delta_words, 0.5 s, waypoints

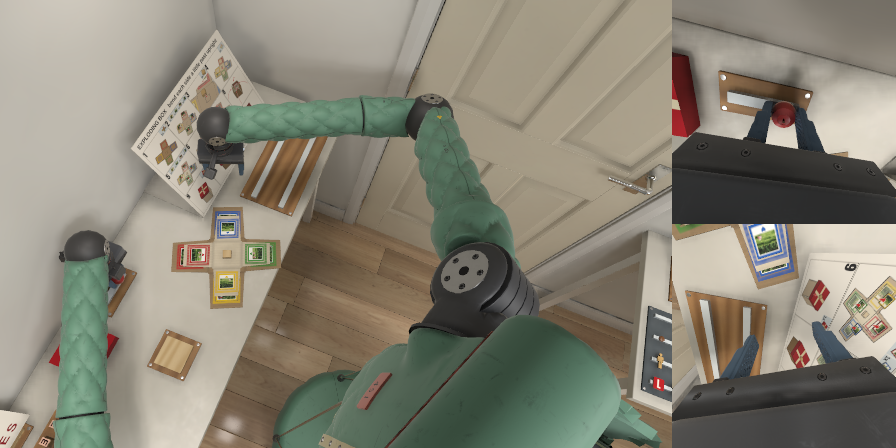R -163 1153 629, 0 100 0, -100 0 -5, 76. L -422 1241 345, 0 100 0, 35 0 94, 32. Base. Camera 2076, 11 92 39, 99 -12 0

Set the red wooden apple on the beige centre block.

R right 0 L right 86 up 47 away 27 ccw 9 close 5 B500500500
